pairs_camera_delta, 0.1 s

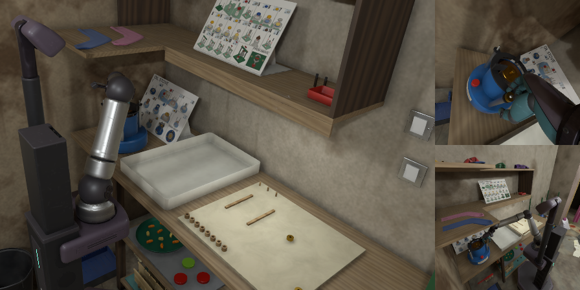R -475 -149 1886, -9 88 46, -8 -47 88, 26, tips 15 20 124, 15 78 126, 6 44 74, -10 40 66, -21 39 59. Base. Camera 1008, 9 -88 -46

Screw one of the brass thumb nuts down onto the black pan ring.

position x=+9 y=-1 z=+4 rotation rx=+0.0 ry=+0.2 rz=+0.0 grip=-1 thumb thumb_x=+0 thumb_y=+1 thumb_z=+0 index index_x=+0 index_y=-2 index_z=+0 middle middle_x=+0 middle_y=+0 middle_z=+0 ring ring_x=+0 ring_y=+0 ring_z=+0 little little_x=+0 little_y=+0 little_z=+0 | base forward=+0 left=+0 turn_left=+0.0
